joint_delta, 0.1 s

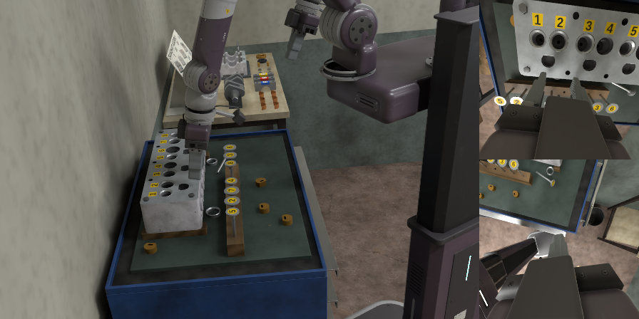R joints -43 24 13 105 40 26 -79, 343 161 272, 2 40 -92, 100 -4 0, 0. L joints 82 27 33 100 18 11 -41, 130 572 146, 8 15 -99, 85 -53 -1, 50. Torso joints 956. Base. Camera -854 950 736, 78 -39 -48, -48 -87 -8

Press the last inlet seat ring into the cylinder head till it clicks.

R499501499499499500502500 L508517515514478478511500
